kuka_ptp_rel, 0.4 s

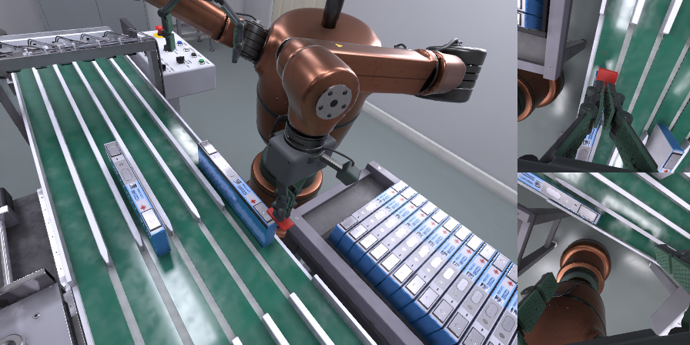R joints 126 92 -76 104 -56 115 -133, 411 -303 312, 0 0 -100, 0 -100 0, 138. L joints 120 25 -80 64 111 -95 109, 690 -66 155, 0 -1 -100, 71 -71 0, 3. Torso joints 250. Camera 1016 -113 577, -70 -2 -71, -15 98 11

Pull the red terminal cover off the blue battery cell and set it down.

R: PTP_REL {A1 0.05, A2 0.04, A3 0.03, A4 -0.02, A5 0.03, A6 0.06, A7 0.00}
L: PTP_REL {A1 -5.40, A2 0.79, A3 -2.63, A4 -0.15, A5 -3.00, A6 4.73, A7 -3.41}
L: GRIP(0.2)
